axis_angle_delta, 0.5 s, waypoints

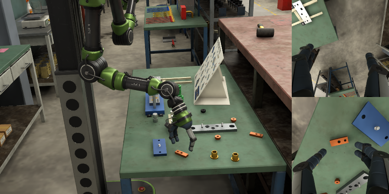R 383 -360 50, 0 1 -100, -66 75 0, 71, tips 0 -45 146, 12 44 147, -12 44 147. L 101 619 365, -6 15 -99, -91 39 12, 126, tips 0 75 145, 12 -74 147, -12 -74 147. Base. Camera 299 -1566 822, -4 91 -41, 100 2 -6

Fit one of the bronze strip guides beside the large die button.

right position: -0.3 -0.7 -3.4; rotation: 0.40 0.60 -0.69 1.5; gripper: 7.2; thumb: 0.0 0.0 0.0; index: 0.0 0.0 0.0; middle: 0.0 0.0 0.0
left position: 0.0 0.0 0.0
base: 0.0 0.0 0.0
